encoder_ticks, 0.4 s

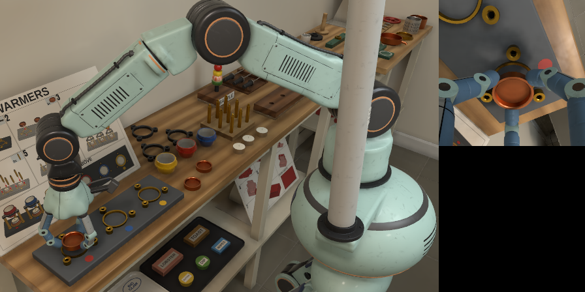R joints -52 53 71 -7 53 -64, 368 493 47, -1 0 -100, -49 87 1, 41, tips 0 -24 146, 23 13 146, -30 17 146. Torso joints 284. Base. Camera -229 873 737, 45 -70 -55, -81 -58 6
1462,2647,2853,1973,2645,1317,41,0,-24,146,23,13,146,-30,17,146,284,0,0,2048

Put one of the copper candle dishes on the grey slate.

1463,2657,2856,1972,2633,1318,26,0,-15,142,10,7,141,-18,11,142,284,0,0,2048
